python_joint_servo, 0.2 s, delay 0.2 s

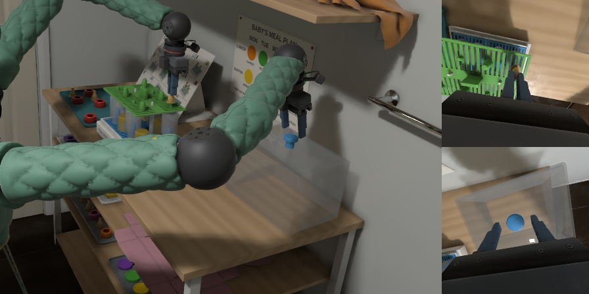R joints 107 30 -92 82 -86 87 -142, 930 -104 243, 25 6 -97, 24 -97 0, 64. L joints -41 132 54 115 119 -82 67, 663 240 234, 0 0 -100, 22 -98 0, 7. Torso joints 475. Camera 257 -1306 798, 32 85 -42, 94 -31 10
right.servo_j([1.873, 0.529, -1.605, 1.423, -1.500, 1.513, -2.483])
right.gripper.move(0.064)
left.servo_j([-0.709, 2.303, 0.949, 2.007, 2.084, -1.425, 1.176])
left.gripper.move(0.007)
torso.move(0.475)

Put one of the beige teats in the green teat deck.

left.servo_j([-0.722, 2.301, 0.932, 2.019, 2.065, -1.401, 1.179])
left.gripper.move(0.030)
